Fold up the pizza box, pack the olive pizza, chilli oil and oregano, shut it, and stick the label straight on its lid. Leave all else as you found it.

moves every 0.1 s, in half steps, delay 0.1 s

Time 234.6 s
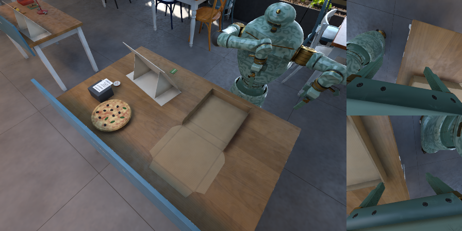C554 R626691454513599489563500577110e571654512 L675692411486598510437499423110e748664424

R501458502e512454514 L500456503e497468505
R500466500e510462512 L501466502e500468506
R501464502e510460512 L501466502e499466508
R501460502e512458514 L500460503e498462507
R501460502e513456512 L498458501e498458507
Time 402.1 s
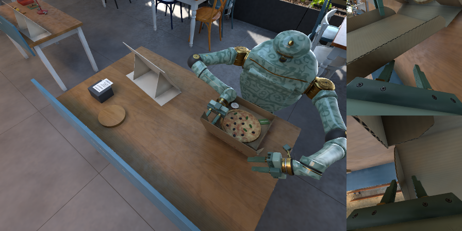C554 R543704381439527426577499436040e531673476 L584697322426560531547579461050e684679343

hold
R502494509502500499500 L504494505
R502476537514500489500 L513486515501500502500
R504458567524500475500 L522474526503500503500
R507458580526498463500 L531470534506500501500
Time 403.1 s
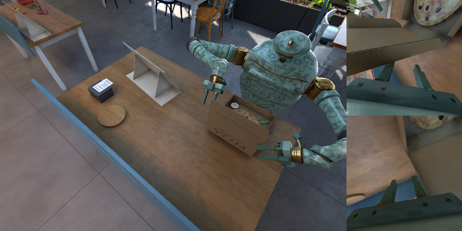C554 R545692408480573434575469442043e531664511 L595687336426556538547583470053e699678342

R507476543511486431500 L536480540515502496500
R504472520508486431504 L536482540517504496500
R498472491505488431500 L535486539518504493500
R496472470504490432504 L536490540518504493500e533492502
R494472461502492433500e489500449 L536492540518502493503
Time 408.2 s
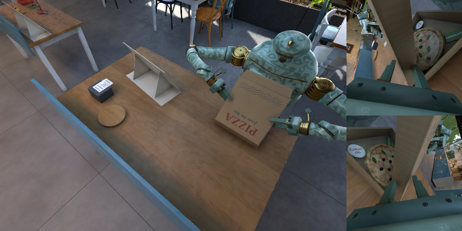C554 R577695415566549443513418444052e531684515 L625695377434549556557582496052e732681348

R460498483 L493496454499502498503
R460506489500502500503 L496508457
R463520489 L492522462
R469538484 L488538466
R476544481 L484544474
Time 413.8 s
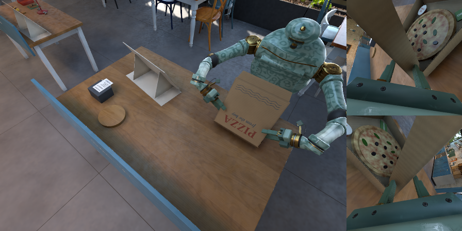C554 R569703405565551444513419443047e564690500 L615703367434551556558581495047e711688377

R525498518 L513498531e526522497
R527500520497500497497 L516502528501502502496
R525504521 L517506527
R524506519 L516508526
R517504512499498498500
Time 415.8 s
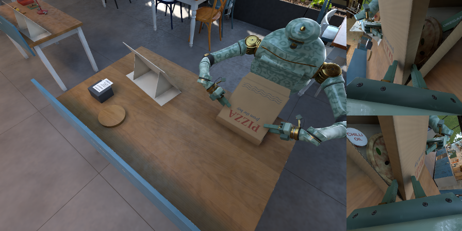C554 R581712418566550444514419443036e562701517 L626712381434550556558581495036e729698377

R507498512 L514502507
R509498524 L527502511
R505494535 L537498511
R502492540 L540494508
R511494545 L542492520
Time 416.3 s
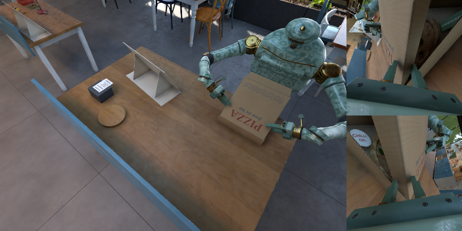C554 R582712422566550444514419444036e561701521 L631712383434550556558581495036e734698377

R525494546 L542492532
R532492548 L542490541
R533494546 L542490538501498502540
R521496529 L551482515504494505540
L561474496505490509533
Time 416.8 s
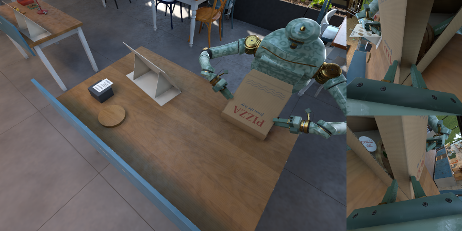C554 R588710435565550443514419444036e560700536 L644710391433549555557582497058e751696380

L558480504510478518500
L549490522513466525500
L546494534514460530500
L544496534514460530500
L528500521510474518500
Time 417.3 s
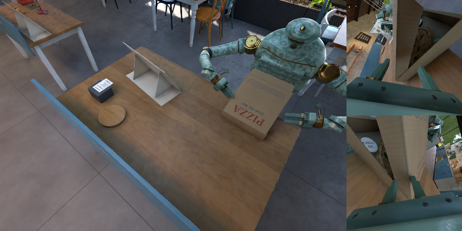C554 R589710435566550444514419444036e560700536 L657706395414532540540590516076e775691391

hold
hold
hold
hold
hold
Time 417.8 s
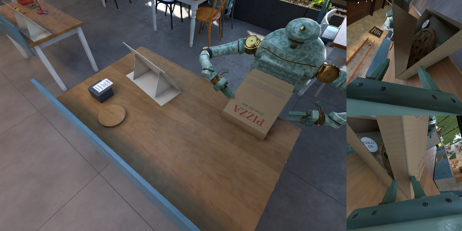C554 R589710435566550444514419444036e560700536 L661706397408523531531592524076e782685395

L512482521509508498504
L520466540517516496500
L517466546519516495500
L504472543516514494500
L485484541
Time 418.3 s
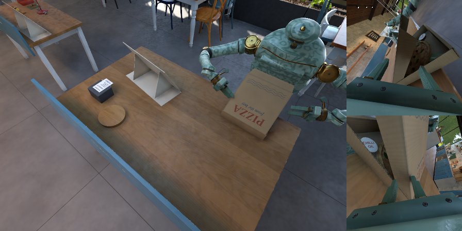C554 R589710435566550444514419444036e560700536 L664700406413522544538587532080e782683396

L467494538503504500500
L460498536
L463500533
L478498521
L494498508
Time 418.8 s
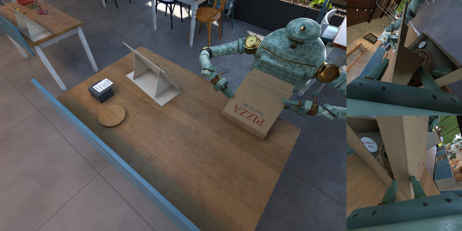C554 R589710435566550444514419444036e560700536 L655699415414521546538587532080e774692391

hold
L502500499500498500460
L500498500500498500460
L501498502500500500460
L501500502500502500490
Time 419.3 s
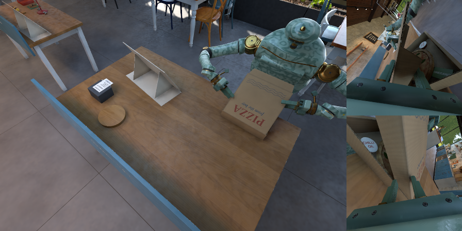C554 R589710435566550444514419444036e560700536 L655699415413521545538586533048e775692391

L501500502499502498490
L503500503497502497490
hold
hold
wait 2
R486460509500498503500 L505514506491502502500
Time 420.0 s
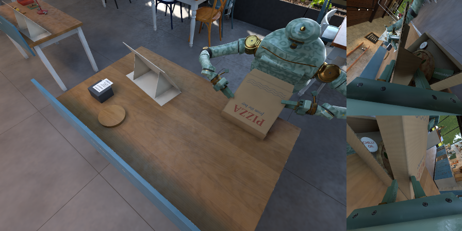C554 R589710435566550444514419444036e560700536 L655699415413520545537587534047e775692391

R476424515499492508507 L508528509485502507500
R493426511497482521500 L509530508485502507500
R517446499494470534500 L507528505487502503500
R529456491493464542500 L498518494490504500500
R534462490494460546500 L488508482
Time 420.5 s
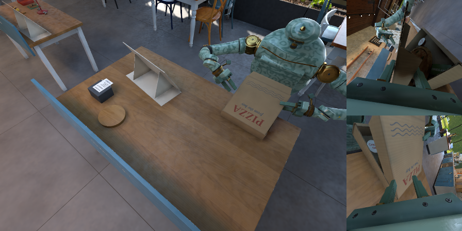C554 R588694436564561453538422451043e558691530 L655705416411517543529592525047e777694393

R535464489496460548500 L477504469
R535464486493460548500 L471504462
R537470485493460548500 L471504459
R542478481494460546500 L470504457
R545486476494460546500 L468506459
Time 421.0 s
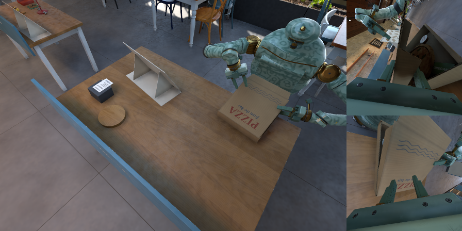C554 R600685432542586471586452482043e560675507 L647705406412516545529593523047e767703389

R547490472494460546500 L467506457
R548492470494460546500 L467506457
R548494468493460548500 L468504459
R548494468491458546500 L472504463
R548492468493460545500 L477504469
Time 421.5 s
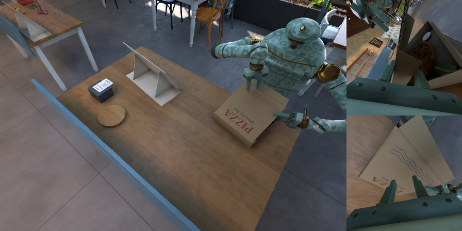C554 R612683424513596476598491517043e568665492 L639705397412516545529593523046e758706386

R548490468494460546500e554470437 L486504483
R549490465493460548500 L496504493
R550490464491460546500
R549488465493460545500e561462457
R550488464494460546500
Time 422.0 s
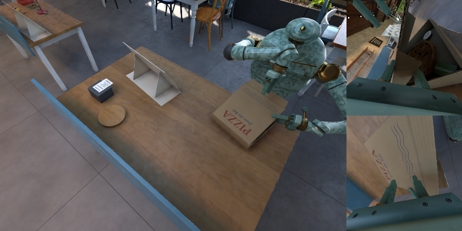C554 R628680414478592468575537555043e587654473 L637705394412517544530593523046e754707385

R547490466493464542500
R530494480495476525500e533490480
Re507490499
R498498501498498501500
R500500500
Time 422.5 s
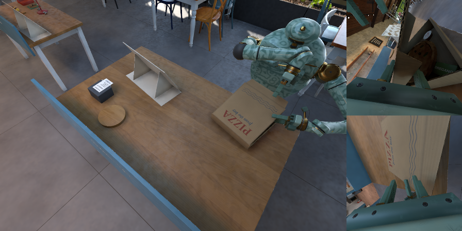C554 R634679409466585459555553565043e595650469 L636705394412517544529593523046e755707385

R504502499500504500500
R519512495500516500500
R536524491500526500500
R539532491499526498500
R530534493497520500500
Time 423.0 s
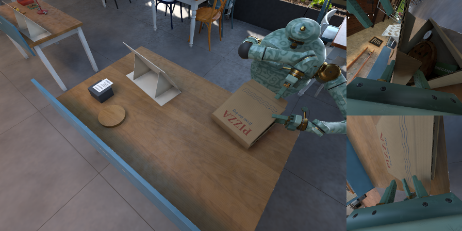C554 R640683407460585465563553557043e601647466 L637705394412517544529593523046e754707385

R516538497500510500500e518514485
R507540499e501530486
R499542498500500500500
R491544495
R480542488
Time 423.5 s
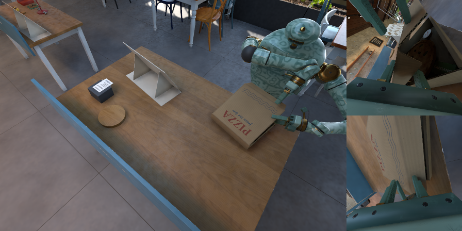C554 R643693406459585467567553552042e605652462 L636706393411517543529593522046e755708385

R472536482
R463526474
R459514472
R471506480
R486500493
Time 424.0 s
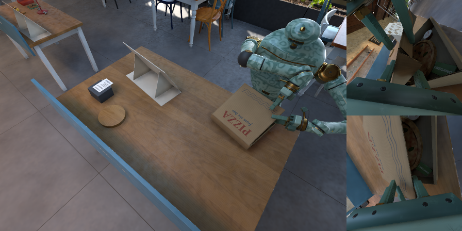C554 R637698402459586468567552553045e602658462 L636706393411518542530592524046e755707384

hold
R496498498
R506500508
R520502517e503498500
R516500516
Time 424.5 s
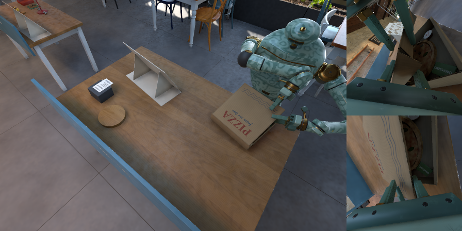C554 R639699403458585468567553552043e602658461 L636705393411518542530592525046e755706384

hold
hold
hold
L503502503499502498518
hold
hold
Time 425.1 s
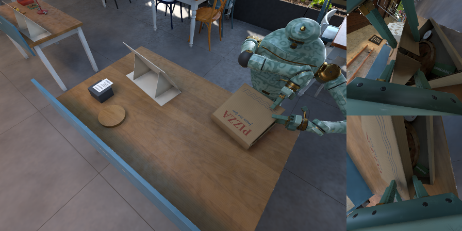C554 R640698404458585467567553552043e603657461 L637706394411518543531592524064e755706385

L500498500
hold
hold
hold
R502500499 L540490482
R503504497 L577480462498502501460
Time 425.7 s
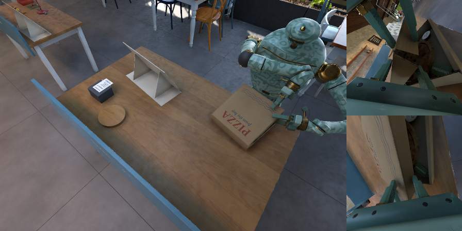C554 R640698404458585467567553552043e603657461 L637705393412519543531592524064e758705385

R507512499 L575478459494506499460
R506522501 L547480466486510496460
R503532503 L515480472479516494468
R505540506 L496480477474518490500
R505538506 L484488487474518490500
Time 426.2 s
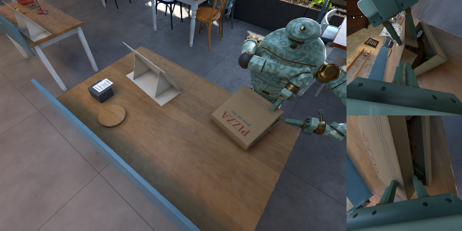C554 R641703404458585467567553552043e603660461 L651701384416525547535593512000e762700386

R504532505 L476498496474518490500
R503526503 L468508508475516492500
R501518502 L463514515478514492500
R501516502 L461516519481512493500
R500518503 L461516519479512494500
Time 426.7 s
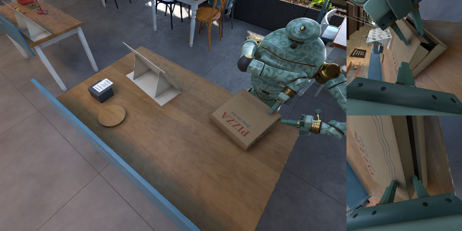C554 R642711405458585467567553552043e603664459 L644701384426543552542589484000e748698380

R498516501e496520498 L463516518479512494500
R500514500 L464516517482512494500
R500510500 L478510511489508496500
hold
hold
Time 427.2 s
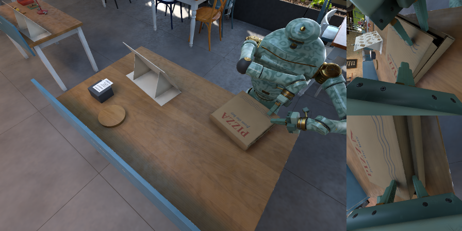C554 R642715405458585467567553552043e603668459 L634705388435556551544583466000e736698377

hold
L489518509500504500500
R501500502500500500507 L480536517500506500500
R503494503 L485536513500504500500
R508490506 L494526505
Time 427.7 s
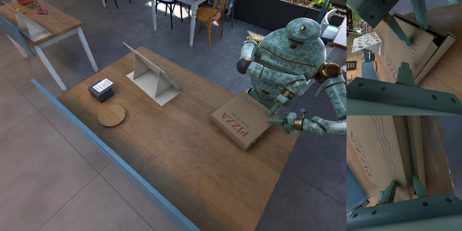C554 R642714405458585467567553552049e603667459 L631711390436556553543583464000e733701378

R512474511 L500516503
R516460516 L500514503
R517456520 L501514502
R516458523 L500518500
R515458524 L500520500
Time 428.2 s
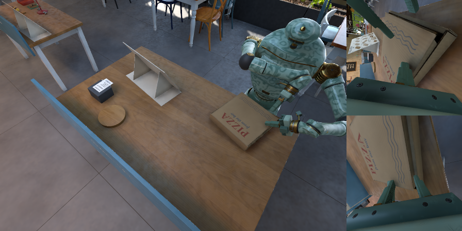C554 R646706409458585467567553552050e605657460 L631715390436555553542583464000e734703379

R514462523e505468509 L500518500
R507476515 L501510502
hold
R500500500
hold
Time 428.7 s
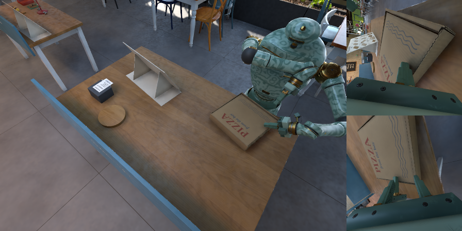C554 R648699412458585467567553552050e606652462 L631718390436555553542583464000e734704379

hold
hold
R463490518499498498476 L512468498497500497500
R427482534495492497500 L527438495495500497500
R413484546488484492500e389530561 L549440493491498495500
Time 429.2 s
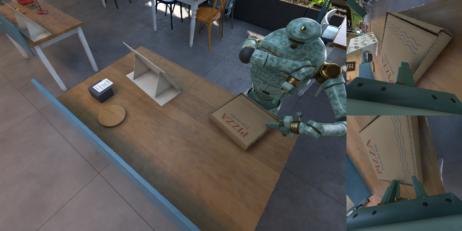C554 R642698414459585466566553553027e602652463 L633714390436557552543582463000e735703379

R416490549485478489500e383560571 L572464487487496490500
R417494548484476490500e387578583 L586476481485494489500
R419496549483476488500 L590478483485494489500
R420496551483474488500 L590478483485496489500
R419496549483474488500 L591480482485496489500
